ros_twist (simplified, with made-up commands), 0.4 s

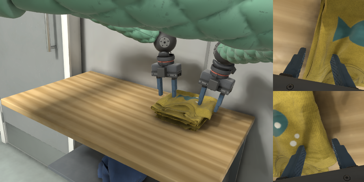R 857 -409 897, -1 16 -99, 1 -99 -16, 52. L 856 -238 898, 0 -15 -99, 0 -99 15, 50. Base. Camera -14 -658 1283, 78 51 -37, 56 -82 5

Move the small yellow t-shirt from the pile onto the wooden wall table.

right_twist: {linear: {x: 0.000, y: 0.000, z: -0.044}, angular: {x: 0.00, y: 0.00, z: 0.00}}
right_gripper: {position: 0.052}
left_twist: {linear: {x: 0.000, y: 0.000, z: -0.041}, angular: {x: 0.00, y: 0.00, z: 0.00}}
left_gripper: {position: 0.050}
cmd_vel: {linear: {x: 0.000, y: 0.000}, angular: {z: 0.000}}
